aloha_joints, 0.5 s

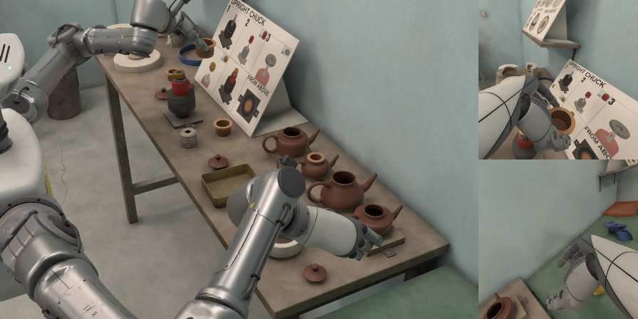R joints 39 93 -19 120 -125 72 -58, 612 -401 1032, 66 35 -67, 48 -88 1, 37, tips 13 14 134, 16 87 136, 7 47 80, -11 43 71. L joints 64 74 -37 130 47 -115 143, 631 372 1109, 67 -11 -74, -19 -98 -2, 36, tips 13 -14 134, 16 -84 136, 7 -48 68, -11 -47 60. Torso joints 578. Base. Camera 81 -1075 1766, 34 76 -56, 91 -42 -3
[1.113, 1.287, -0.643, 2.264, 0.817, -2.010, 2.496, 0.35, 0.013, -0.014, 0.134, 0.016, -0.084, 0.136, 0.007, -0.048, 0.068, -0.011, -0.047, 0.060, 0.686, 1.629, -0.324, 2.087, -2.173, 1.251, -1.012, 0.36, 0.013, 0.014, 0.134, 0.016, 0.087, 0.136, 0.007, 0.047, 0.080, -0.011, 0.043, 0.071, 0.578, 0.000, 0.000, 0.000]

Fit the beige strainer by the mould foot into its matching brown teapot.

[1.407, 1.170, -0.908, 2.207, 0.924, -1.868, 2.509, 0.20, 0.012, -0.025, 0.133, 0.017, -0.073, 0.134, 0.007, -0.048, 0.068, -0.011, -0.046, 0.060, 0.684, 1.630, -0.323, 2.087, -2.172, 1.247, -1.012, 0.36, 0.012, 0.013, 0.134, 0.016, 0.088, 0.136, 0.007, 0.047, 0.080, -0.011, 0.043, 0.070, 0.578, 0.000, 0.000, 0.000]
